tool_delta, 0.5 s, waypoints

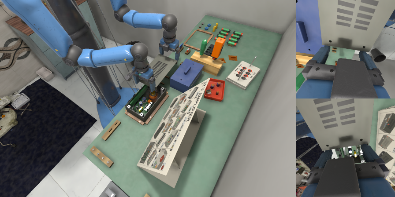R -79 660 522, -1 100 -2, 82 0 -58, 94. L 68 658 729, 2 100 3, -82 0 57, 94. Base. Camera 780, -8 83 55, 100 9 0

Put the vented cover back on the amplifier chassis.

R411518490501502494500 L611481486501505494500 B500500500
